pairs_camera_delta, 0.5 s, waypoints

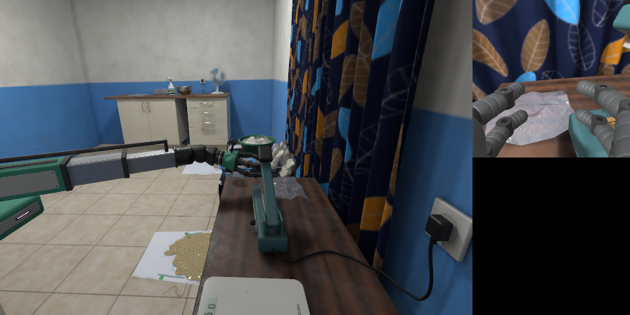R 95 36 924, 97 21 -9, -16 34 -93, 57, tips 18 -37 147, 18 37 147, -18 37 147, -18 -37 147. Camera 458, -2 -94 -33

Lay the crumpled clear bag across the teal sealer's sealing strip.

position x=+80 y=+41 z=+42 rotation rx=+1.9 ry=-3.3 rz=+12.8 grip=+1 thumb thumb_x=+0 thumb_y=+0 thumb_z=+0 index index_x=+0 index_y=+0 index_z=+0 middle middle_x=+0 middle_y=+0 middle_z=+0 ring ring_x=+0 ring_y=+0 ring_z=+0
